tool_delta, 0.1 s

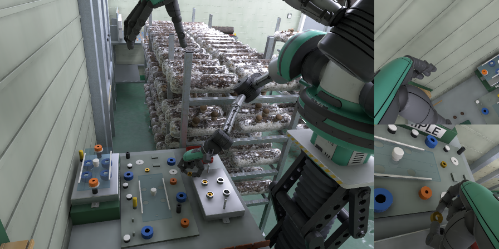R 53 669 785, 0 100 -1, -92 0 40, 7, tips 18 31 106, 18 62 108, 7 44 63, -10 42 57, -22 41 51. L -58 115 577, 0 100 0, 98 0 22, 96, tips 15 12 123, 21 -106 124, 4 -106 125, -13 -107 122, -28 -104 102. Base. Camera 720, 3 48 87, 100 -6 0

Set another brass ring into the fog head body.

R504448498500500501493t500506497i501493496m500501499r500500500l500501500 L500500500 B500500500
